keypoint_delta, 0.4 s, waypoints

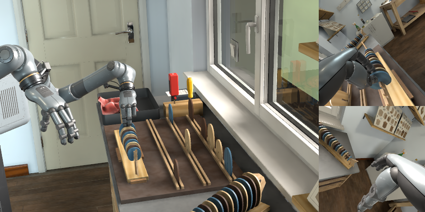R -304 519 1253, 0 100 0, 79 0 -61, 96, tips 17 -13 122, 29 106 123, 6 107 125, -18 107 121. L -176 769 1917, 1 99 -16, -15 16 97, 1, tips 17 -36 123, 24 -53 125, 6 -53 124, -14 -43 56. Base. Camera 1727, -2 34 94, 100 5 0

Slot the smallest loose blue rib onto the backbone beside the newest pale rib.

R500500500 L499499501499500506501498493t500504500i500496500m500496500r500501500 B500500500
